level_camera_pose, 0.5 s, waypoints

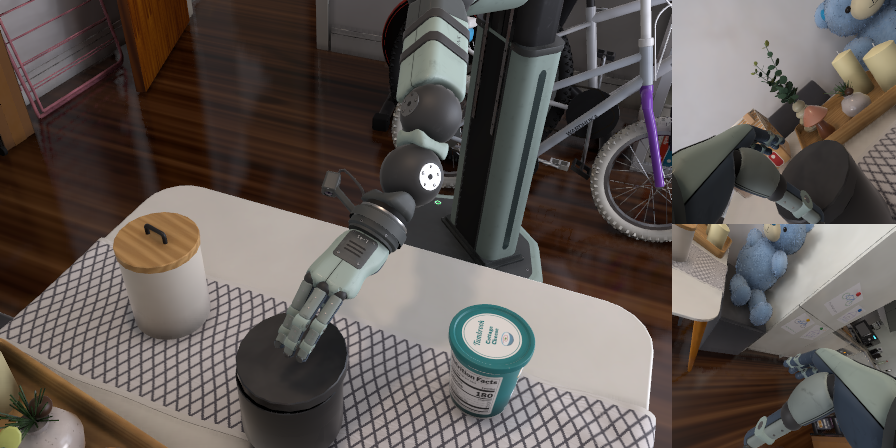R -194 416 1209, 0 100 0, -93 0 -36, 81, tips 13 -10 103, 18 89 104, 3 90 105, -11 90 102. L -32 539 477, -37 89 -26, 41 41 81, 81, tips 13 11 103, 17 -87 105, 3 -90 105, -11 -90 102. Camera 683, 0 64 77, 100 0 0
R451604552500600500407500464081t500500500i500500500m500500500r500500500 L492635369463589474541541581081t500500500i500500500m500500500r500500500

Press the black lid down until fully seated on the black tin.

L492636369462589473540542581081i500498499m500501500
